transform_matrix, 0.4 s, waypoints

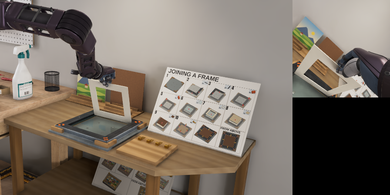R 360 -475 196, 48 -15 -86, 83 -24 51, 0, tips 13 34 104, 20 44 105, 6 44 105, -8 34 48, -18 34 43. Base. Camera -1031 -830 585, 95 13 -29, 15 -99 6
matrix: 0.285 0.827 0.484 0.360 0.958 -0.245 -0.147 -0.475 -0.003 0.506 -0.863 0.196; gripper: 0.000; thumb: 0.013 0.034 0.104; index: 0.020 0.044 0.105; middle: 0.006 0.044 0.105; ring: -0.008 0.034 0.048; little: -0.018 0.034 0.043
base: 0.000 0.000 0.000

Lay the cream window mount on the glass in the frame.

matrix: 0.364 0.802 0.474 0.341 0.931 -0.303 -0.203 -0.460 -0.019 0.515 -0.857 0.180; thumb: 0.014 0.044 0.101; index: 0.019 0.040 0.104; middle: 0.005 0.038 0.102; ring: -0.009 0.033 0.048; little: -0.017 0.034 0.043
